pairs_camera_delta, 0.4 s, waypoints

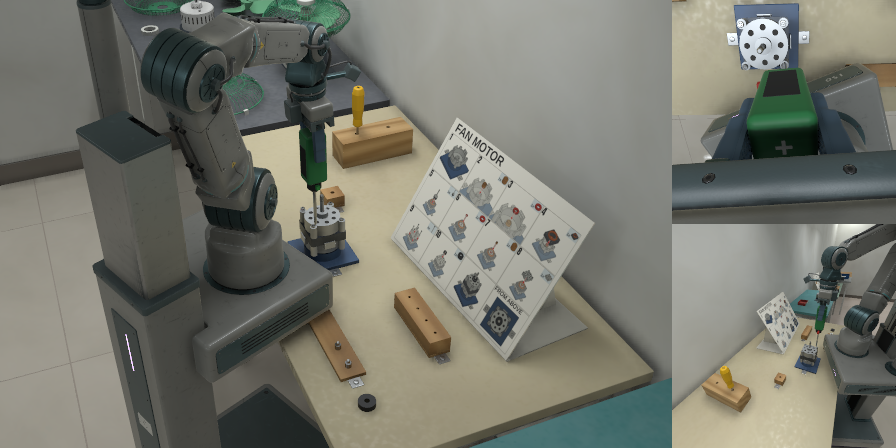R -42 -142 1600, 6 79 61, 43 53 -73, 42. Base. Camera 1112, -1 -81 -59

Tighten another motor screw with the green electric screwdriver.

position x=-1 y=+6 z=+4 rotation rx=-0.1 ry=-0.4 rz=+0.7 grip=-10 | base forward=+0 left=+0 turn_left=+0.0
